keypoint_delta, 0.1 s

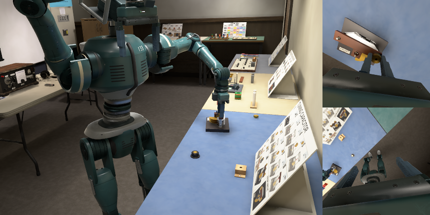R -67 121 847, 0 100 0, -76 0 -65, 110. L 282 538 1367, -1 100 0, 10 0 -99, 25. Base. Camera 631, -1 34 94, 100 4 0

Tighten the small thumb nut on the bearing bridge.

R500500500 L499501501488500523512500471 B500500500
